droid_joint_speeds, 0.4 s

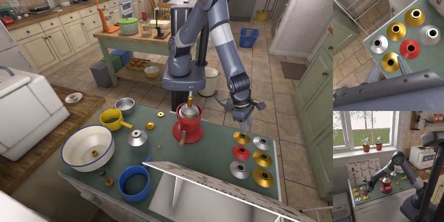R joints -34 48 87 24 22 138, 502 338 89, 25 35 -90, 82 -57 0, 50. Torso joints 580. Base. Camera 991 58 645, -71 -12 -69, -12 99 -5

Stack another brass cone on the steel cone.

[0.00, 0.17, 0.00, 0.17, -0.15, -0.19, 0.62, 0.000, 0.000, 0.000, 0.000]
